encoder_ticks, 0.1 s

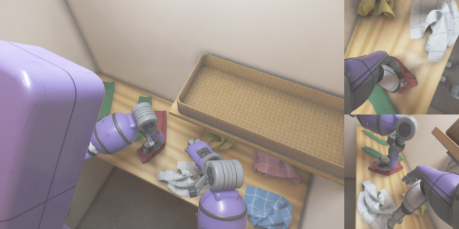R joints 23 20 -6 128 44 -97 -21, 380 -130 963, 0 0 -100, 65 76 0, 96, tips 15 -12 123, 21 106 124, 4 107 125, -13 107 122. L joints 43 12 -39 89 27 -104 5, 386 75 835, -50 35 -79, -65 45 61, 0, tips 17 -44 122, 21 -59 126, 5 -54 124, -13 -51 122. Torso joints 505. Base. Camera 132 -212 1748, 42 26 -87, 44 -90 -5
2310,2275,1981,3503,2547,949,1812,96,15,-12,123,21,106,124,4,107,125,-13,107,122,2534,2183,1599,3062,2350,868,2102,0,17,-44,122,21,-59,126,5,-54,124,-13,-51,122,505,0,0,2048

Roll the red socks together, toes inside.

2310,2275,1981,3503,2548,949,1812,96,15,-12,123,21,106,124,4,106,125,-13,107,122,2581,2161,1561,2968,2371,866,2107,0,21,-80,99,19,-32,112,5,-43,119,-13,-51,122,505,0,0,2048
